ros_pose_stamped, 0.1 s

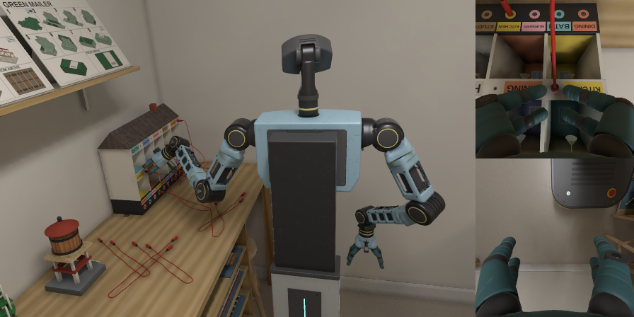R 265 -199 658, 0 0 -100, 0 100 0, 112, tips 19 -66 131, 19 66 131, -19 66 131, -19 -66 131. L 291 763 1034, 2 83 -56, -100 2 0, 19, tips 19 17 109, 19 -18 109, -19 -17 109, -19 17 109. Base. Camera -1133 -125 1681, 89 28 -36, 27 -96 -8
right_pose: {position: {x: 0.2649, y: -0.1992, z: 0.6582}, orientation: {x: 0.000, y: -1.000, z: 0.001, w: 0.001}}
right_gripper: {position: 0.1117}
right_thumb: {thumb_x: 0.0186, thumb_y: -0.0659, thumb_z: 0.1311}
right_index: {index_x: 0.0186, index_y: 0.0657, index_z: 0.1312}
right_middle: {middle_x: -0.0186, middle_y: 0.0657, middle_z: 0.1312}
right_ring: {ring_x: -0.0186, ring_y: -0.0657, ring_z: 0.1312}
left_pose: {position: {x: 0.2909, y: 0.7632, z: 1.0343}, orientation: {x: -0.620, y: 0.630, z: 0.327, w: 0.335}}
left_gripper: {position: 0.0186}
left_thumb: {thumb_x: 0.0185, thumb_y: 0.0173, thumb_z: 0.1092}
left_index: {index_x: 0.0186, index_y: -0.0176, index_z: 0.1094}
left_middle: {middle_x: -0.0186, middle_y: -0.0170, middle_z: 0.1088}
left_ring: {ring_x: -0.0186, ring_y: 0.0168, ring_z: 0.1086}
base: {forward: 0.0000, left: 0.0000, turn_left: 0.000}

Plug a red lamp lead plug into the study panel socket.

right_pose: {position: {x: 0.2648, y: -0.1993, z: 0.6582}, orientation: {x: 0.000, y: -1.000, z: 0.001, w: 0.001}}
left_pose: {position: {x: 0.2903, y: 0.7394, z: 1.0455}, orientation: {x: -0.630, y: 0.635, z: 0.315, w: 0.318}}
left_gripper: {position: 0.0176}
left_thumb: {thumb_x: 0.0185, thumb_y: 0.0167, thumb_z: 0.1093}
left_index: {index_x: 0.0186, index_y: -0.0173, index_z: 0.1094}
left_middle: {middle_x: -0.0186, middle_y: -0.0172, middle_z: 0.1089}
left_ring: {ring_x: -0.0186, ring_y: 0.0170, ring_z: 0.1086}
base: {forward: 0.0000, left: 0.0002, turn_left: 0.001}
